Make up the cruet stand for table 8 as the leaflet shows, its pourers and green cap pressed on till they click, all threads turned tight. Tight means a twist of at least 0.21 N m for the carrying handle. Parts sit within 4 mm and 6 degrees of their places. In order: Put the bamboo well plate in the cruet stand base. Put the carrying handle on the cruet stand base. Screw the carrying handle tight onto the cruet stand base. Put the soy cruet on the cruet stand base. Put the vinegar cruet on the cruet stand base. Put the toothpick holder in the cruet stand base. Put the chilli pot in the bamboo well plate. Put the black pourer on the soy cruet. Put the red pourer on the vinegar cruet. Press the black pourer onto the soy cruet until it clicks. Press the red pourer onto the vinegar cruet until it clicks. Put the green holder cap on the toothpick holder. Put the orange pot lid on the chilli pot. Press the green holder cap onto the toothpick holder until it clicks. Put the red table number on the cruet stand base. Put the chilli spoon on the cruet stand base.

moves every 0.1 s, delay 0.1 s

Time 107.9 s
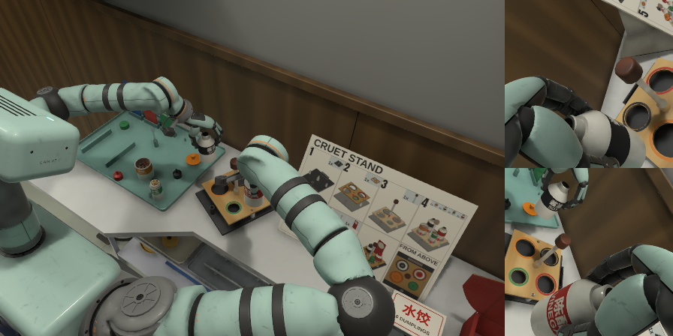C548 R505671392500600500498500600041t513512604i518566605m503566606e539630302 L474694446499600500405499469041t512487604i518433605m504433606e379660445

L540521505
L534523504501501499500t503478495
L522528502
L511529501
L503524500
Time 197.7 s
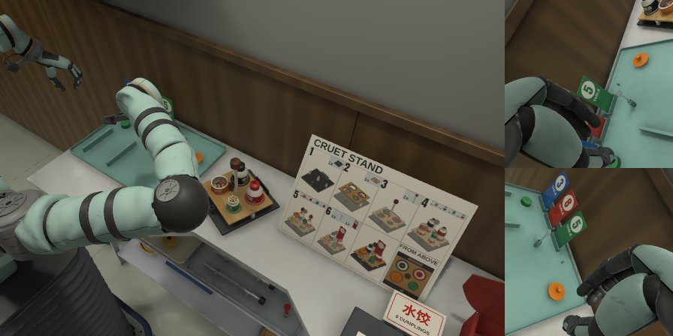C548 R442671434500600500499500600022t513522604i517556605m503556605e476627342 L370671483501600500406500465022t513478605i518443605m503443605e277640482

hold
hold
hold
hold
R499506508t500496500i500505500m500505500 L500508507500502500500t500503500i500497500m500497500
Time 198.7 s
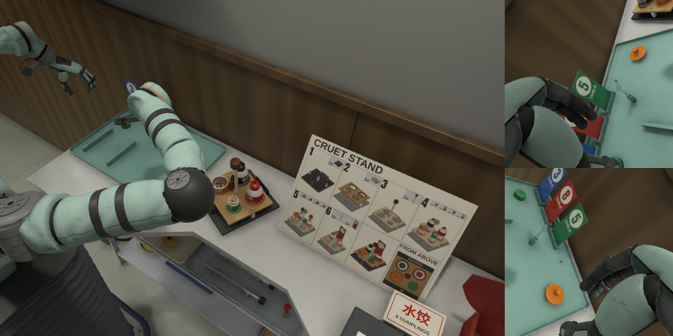C548 R446681444500600499501501600035t513516604i517564605m503563605e477633354 L375683492500600499404500473047t513490605i518431605m503431605e279648484

R508534534501502499500 L511537529501507499500
R508534534501502499500 L511537529501508500500
R509534534501502500500 L512536529501508500500
R509534534501502500500 L512537529501507500500
R509534534501502499500 L512537529501507499500
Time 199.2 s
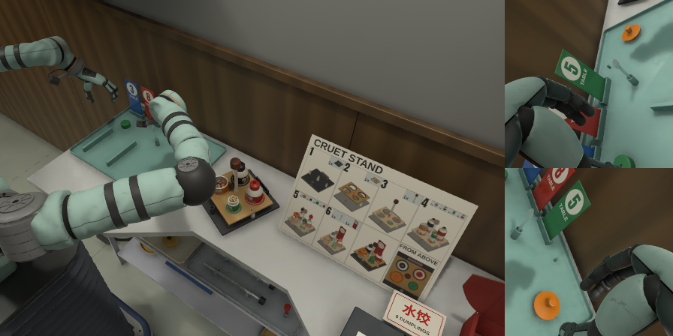C548 R450701464500600499505501600036t513515604i517564605m503563605e475646371 L381704509500600499401500488055t513494605i518427605m503427605e288663486

R508534532501502499500 L511537527501507499500
R506535524501502499500 L508536519501505500500
R504535514 L505535511501503500500
R501530505e492518510 L502529504
R500522500 L500521499
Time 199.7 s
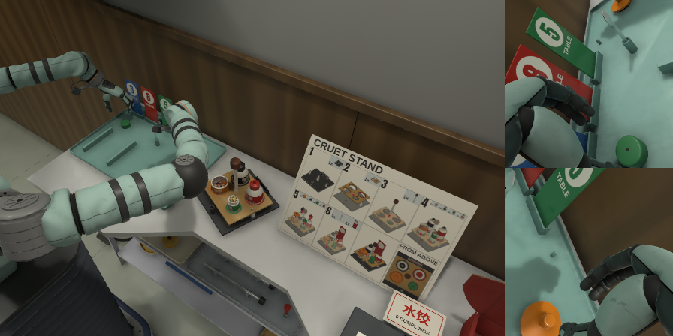C548 R454721479500600499508501600036t513515604i517564605m503563605e468660385 L386725522500600499400500499055t513494605i518427605m503427605e301676485

R500511498 L500510499
L500502499
hold
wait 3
R499498500
hold
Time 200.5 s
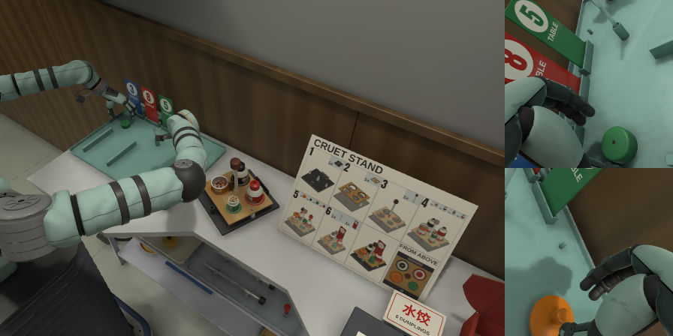C548 R454728479501600500508500600036t513515604i517564605m503563605e467663386 L386732522500600500400500499055t513494605i518427605m503427605e303679484

hold
hold
R500507497 L500507497
R501515496500501501500 L501515495501501500500
R501517497 L501516496
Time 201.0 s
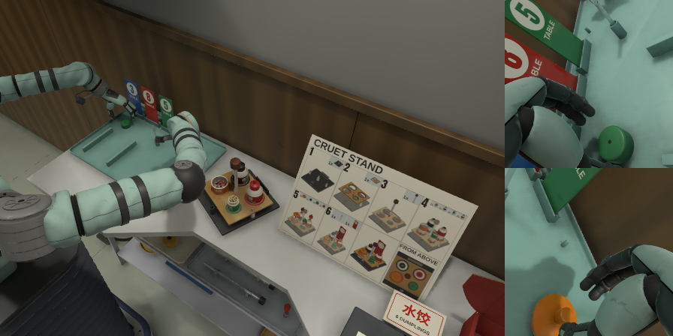C548 R454730479500600500508500600036t513515604i517564605m503563605e467664386 L386734522500600500400500499055t513494605i518427605m503427605e303680484

R500514498 L500513498
R499507498 L499507499
hold
hold
hold
R499499499t500502500i500498500m500498500 Lt500497500i500503500m500503500
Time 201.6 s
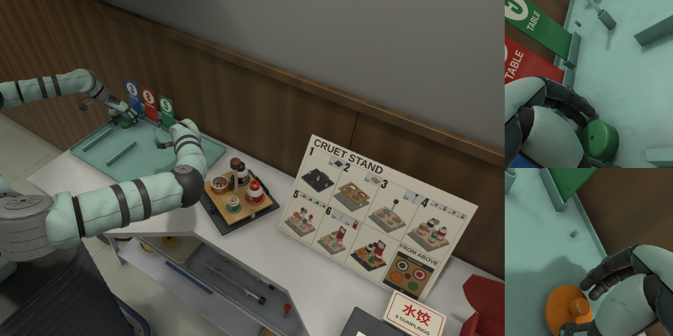C548 R454735478500600500509500600036t513515604i517564605m503563605e466668386 L387739521500600500400500500055t513494605i518427605m503427605e304683482

Rt500505500i500496500m500495500 Lt500492500i500508500m500508500
Lt500488500i500512500m500512500
Ri500496500m500495500 Lt500489500i500512500m500512500
Rt500503500i500496500m500496500 Lt500490500i500505500m500505500
Rm500496500 Lt500497500i500505500m500505500
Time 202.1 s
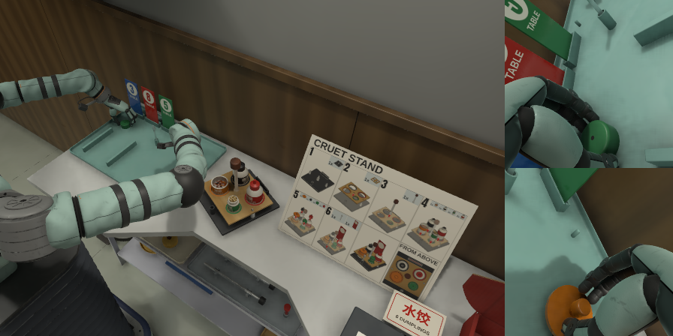C548 R454736479500600500509500600026t513520604i517559605m503558605e466668386 L387739521500600500400500500031t513483605i518440606m503440605e304683482

Rt500503500i500496500m500495500 Lt500499499i500503499m500501500
Ri500496500m500495500 Lt501495498i500506498m500502499
Rt500503500i500496500m500495500 Lt501491498
Rt500503500i500496500m500495500 Li500504499
Rt500503500i500496500 Lt501490498i500506499m500503499
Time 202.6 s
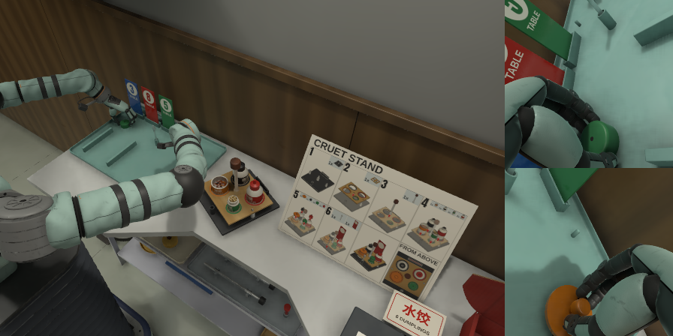C548 R454736479500600500509500600016t513523604i517553605m503550605e466668386 L387739521500600500400500500029t513483604i518441605m503440605e304683482

Rt500503500i500496500
Rt500503500i500496500
Rt499500500i500501500
Rt500503499i500499499m500498499
Rt500507498i500496499m501497499
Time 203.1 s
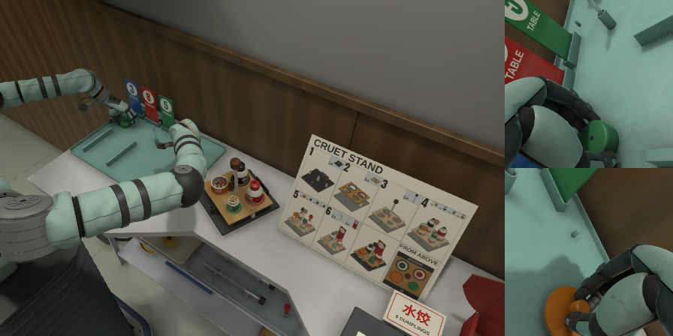C548 R454736479500600500509500600011t513525604i517550605m503548605e466668386 L387739521500600500400500500029t513482604i518441605m503440605e304683482

R500496499i500496499 L500496499
R500488499m500496499 L500486499
R499477498t500505499 L499473498
R498467494 L497462492500498500500
R497460489500499500500 L495455486500497500500
